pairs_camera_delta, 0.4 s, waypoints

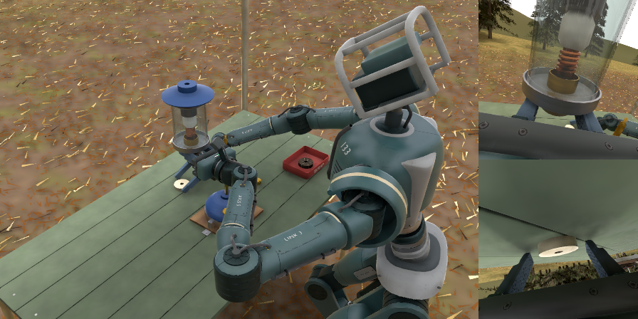R -211 84 1661, -71 70 10, 39 50 -78, 84. L -130 -32 1220, -68 -41 61, 73 -38 57, 46. Base. Camera 1015, 0 -83 -56

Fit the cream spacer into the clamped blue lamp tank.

R: position x=+0 y=-1 z=+0 rotation rx=+0.1 ry=+0.0 rz=+0.2 grip=-39 | L: position x=+0 y=-1 z=-1 rotation rx=+0.2 ry=-0.1 rz=+0.2 grip=-10 | base forward=+0 left=+0 turn_left=+0.0
